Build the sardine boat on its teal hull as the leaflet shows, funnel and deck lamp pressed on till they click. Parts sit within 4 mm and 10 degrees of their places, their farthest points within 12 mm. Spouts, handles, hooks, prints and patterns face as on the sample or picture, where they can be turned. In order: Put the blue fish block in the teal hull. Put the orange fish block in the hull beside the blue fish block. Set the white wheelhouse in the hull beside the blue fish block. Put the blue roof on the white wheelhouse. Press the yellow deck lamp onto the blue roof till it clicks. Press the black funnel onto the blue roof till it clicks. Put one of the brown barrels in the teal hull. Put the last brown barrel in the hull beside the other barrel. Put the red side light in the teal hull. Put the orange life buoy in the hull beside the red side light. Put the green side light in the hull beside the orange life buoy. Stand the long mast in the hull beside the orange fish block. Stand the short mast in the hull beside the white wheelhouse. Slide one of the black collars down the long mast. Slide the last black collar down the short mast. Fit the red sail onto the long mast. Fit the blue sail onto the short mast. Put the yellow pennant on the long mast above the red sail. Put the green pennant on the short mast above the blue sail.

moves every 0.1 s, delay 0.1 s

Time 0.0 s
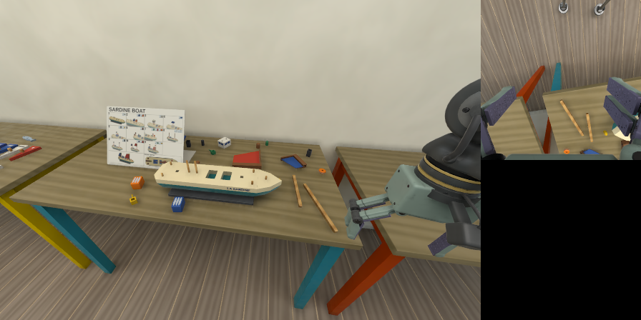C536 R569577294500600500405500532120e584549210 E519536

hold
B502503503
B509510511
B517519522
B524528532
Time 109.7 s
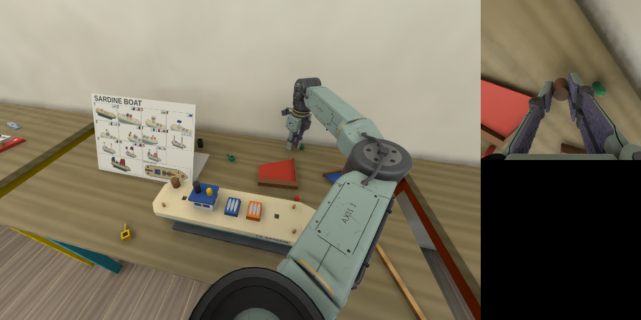C545 R556620399500600500580500560022e568564310 E512544

R452469487500503501500
R446472486500503501500
R444475485499503500500
R442477484499504500500
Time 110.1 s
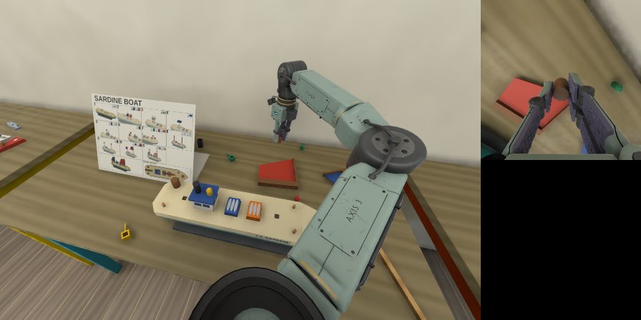C545 R534605393500600501583499556022e565554309 E512544

R442478484499504501500
R442479481499504501500
R443481479499504500500
R445483475500505500500
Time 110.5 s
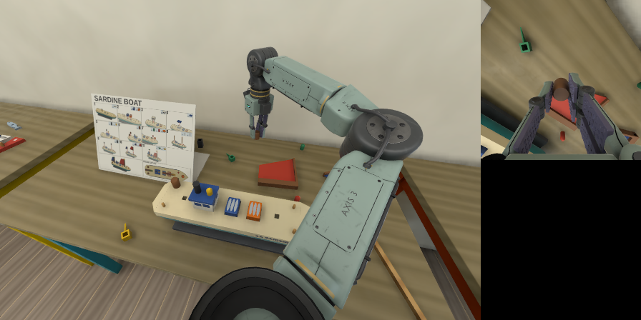C545 R513597387500600500586500552022e560549311 E512544

R447485471500505500500
R447487466499505501500e488490504
R450488463499504501500e489499508
R453491459499504500500e490498506
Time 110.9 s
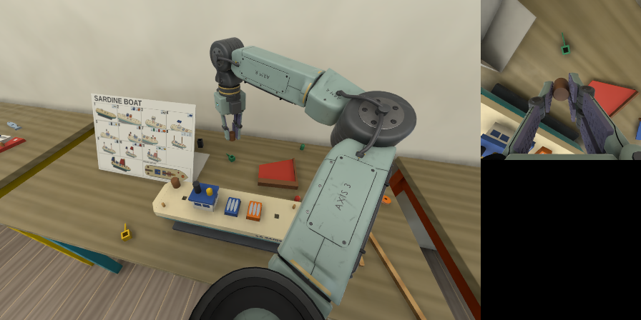C545 R490590374501600500589499545022e554543313 E512544

R455493455500505500500e490495504
R459495453500505501500e491502507
R461497450499504501500e490502508
R465499449499504500500e488496505
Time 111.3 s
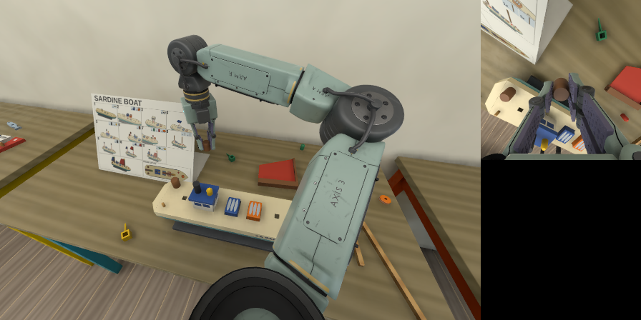C545 R471587355501600501592499539022e550542315 E512544

R465501447499504500500e485502510
R465504446499503500500e483503512
R467507449499503500500e479500512
R470513453e477509516
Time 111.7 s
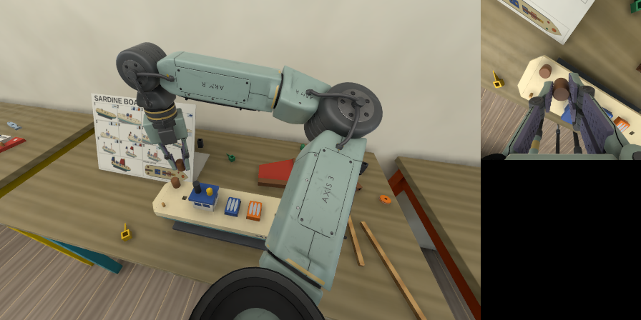C545 R456587332501600500594499534022e544542319 E512544

R475518460499502501500e478513516
R484522476
R493521490
R498513497
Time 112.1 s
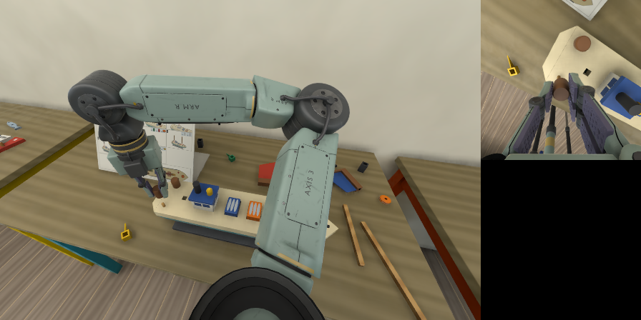C545 R446596316501600500595499532022e535545324 E512544

hold
hold
hold
R501505501
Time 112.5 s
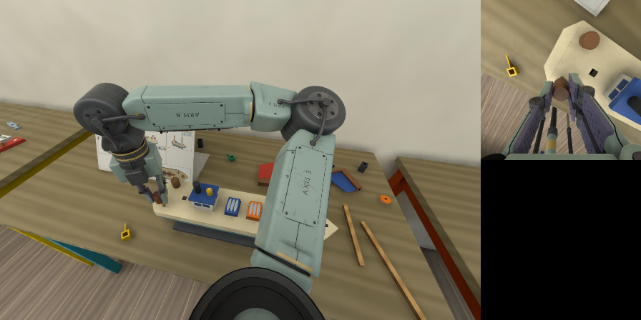C545 R445598315500600499595500532022e535546325 E512544

R502510501
R502512500
R501512500
R500512500
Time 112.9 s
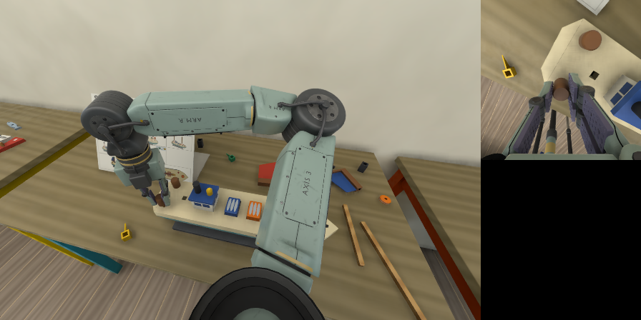C545 R446602315500600499595500532022e535547325 E512544

R500511501
R500507500
hold
hold
